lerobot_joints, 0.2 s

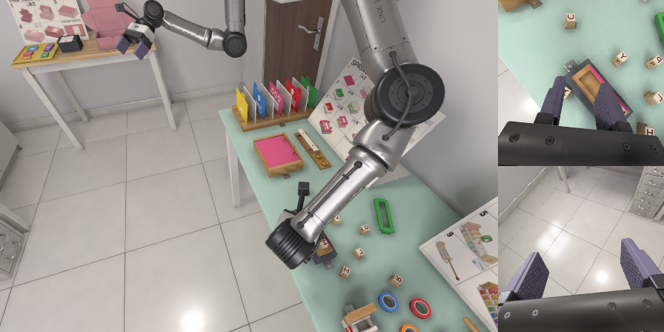R joints -6 1 23 121 48 -74 135, 446 -295 1081, 76 42 -50, 48 -88 -1, 94. L joints 4 55 -35 63 86 -96 21, 213 511 873, -63 -42 -66, -55 83 0, 40. Torso joints 571. Base. Camera 487 732 1431, -32 -61 -73, -88 47 -1
{"right_j1.pos": -6.0, "right_j2.pos": 1.2, "right_j3.pos": 23.2, "right_j4.pos": 120.9, "right_j5.pos": 47.7, "right_j6.pos": -73.6, "right_j7.pos": 134.7, "right_grip.pos": 100, "left_j1.pos": 3.7, "left_j2.pos": 54.9, "left_j3.pos": -34.7, "left_j4.pos": 63.1, "left_j5.pos": 86.1, "left_j6.pos": -95.9, "left_j7.pos": 21.2, "left_grip.pos": 42, "t1.pos": 571.1, "forward.pos": 0.0, "left.pos": 0.0, "turn_left.pos": 0.0}

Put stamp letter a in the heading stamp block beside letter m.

{"right_j1.pos": -6.0, "right_j2.pos": 1.2, "right_j3.pos": 23.2, "right_j4.pos": 121.0, "right_j5.pos": 47.7, "right_j6.pos": -73.7, "right_j7.pos": 134.7, "right_grip.pos": 100, "left_j1.pos": 7.4, "left_j2.pos": 53.9, "left_j3.pos": -40.2, "left_j4.pos": 64.8, "left_j5.pos": 81.5, "left_j6.pos": -97.1, "left_j7.pos": 18.4, "left_grip.pos": 42, "t1.pos": 570.6, "forward.pos": 0.0, "left.pos": 0.0, "turn_left.pos": 0.0}
